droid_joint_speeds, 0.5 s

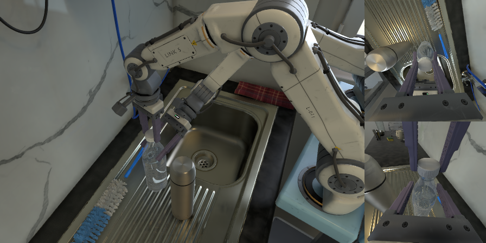R joints -32 60 87 112 46 34, 739 289 206, 16 89 -43, 98 -18 1, 62. L joints 12 33 92 0 55 -108, 738 284 278, 0 -1 -100, 100 -9 0, 37. Torso joints 916. Camera 362 652 864, 41 -56 -72, -81 -59 0

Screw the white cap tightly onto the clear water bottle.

[0.00, 0.00, 0.00, 0.00, 0.00, 0.00, 0.29, 0.00, 0.00, -0.01, 0.01, 0.01, -1.68, 0.61, 0.000]
